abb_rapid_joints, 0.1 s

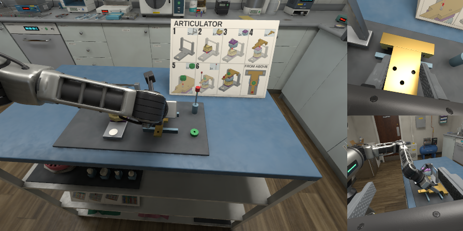R joints 10 64 22 118 -31 74 -54, 319 -222 341, 6 100 -7, 99 -6 12, 110. L joints 87 31 -105 117 -145 80 99, 496 88 58, 71 3 -71, 3 -100 0, 51. Torso joints 420. Base. Camera 122 8 416, 70 7 -71, 10 -100 0
T_ROB_R: MoveAbsJ [9.6,63.9,22.4,118.4,-30.7,73.7,-53.5], vmax, fine, tool0;
T_ROB_R: g_MoveTo 110.0;
T_ROB_L: MoveAbsJ [87.5,31.2,-105.1,116.8,-145.4,79.8,98.9], vmax, fine, tool0;
T_ROB_L: g_MoveTo 51.4;
Set_torso [420.5];
Set_base [0.0,0.0,0.0];

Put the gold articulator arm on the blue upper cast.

T_ROB_R: MoveAbsJ [9.3,63.7,22.6,118.6,-30.9,73.8,-53.6], vmax, fine, tool0;
T_ROB_L: MoveAbsJ [91.6,33.0,-101.8,122.8,-140.2,84.5,98.4], vmax, fine, tool0;
T_ROB_L: g_MoveTo 41.4;
Set_torso [422.1];
Set_base [-0.1,0.0,0.0];
